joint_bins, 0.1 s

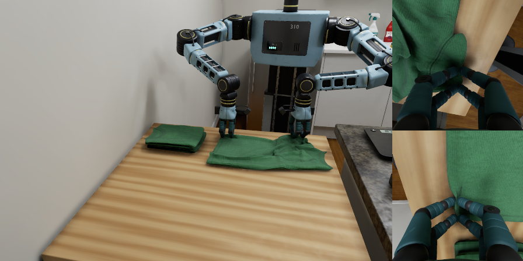R joints 81 40 -109 102 -102 68 -125, 439 -147 866, 0 0 -100, 98 18 0, 0, tips 19 -10 129, 19 6 128, -19 8 128, -19 -8 129. L joints 60 46 -91 122 -120 82 -75, 343 125 869, 0 0 -100, -89 -46 0, 0, tips 19 10 128, 19 -6 127, -19 -5 127, -19 6 127. Torso joints 761. Base. Camera 1530 210 1425, -82 -38 -43, -41 91 -2

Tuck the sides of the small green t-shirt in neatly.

128 129 128 130 128 128 128 0 128 128 128 128 127 128 128 128 128 128 128 128 128 128 127 130 127 129 129 0 128 128 128 128 128 128 128 128 128 128 128 128 128 128 128 128
